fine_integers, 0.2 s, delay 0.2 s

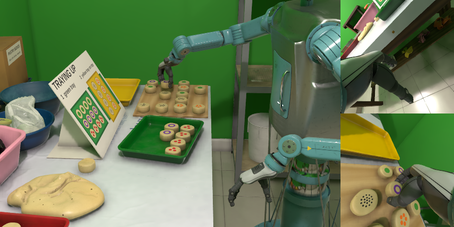R 517 -500 837, 0 0 -100, 54 -84 0, 45, tips 15 15 124, 21 75 125, 4 76 125. L 275 240 695, 0 0 -100, -100 0 0, 96, tips 15 12 123, 21 -106 124, 4 -106 125. Base. Camera 560 1309 1449, -3 -92 -39, -100 4 -1
51725,-49973,83747,30111,8879,26,4540,1510,1522,12433,2071,7529,12489,398,7596,12473,27511,24007,69547,-22214,22210,13,9600,1518,1196,12311,2121,-10564,12425,412,-10617,12530,0,0,0

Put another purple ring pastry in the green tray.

52151,-41582,86107,28961,12088,47,2879,1543,2291,12343,2037,6927,12400,410,7268,12397,27509,24016,69538,-22215,22211,12,9600,1517,1196,12311,2121,-10563,12425,412,-10616,12531,15,5,-3
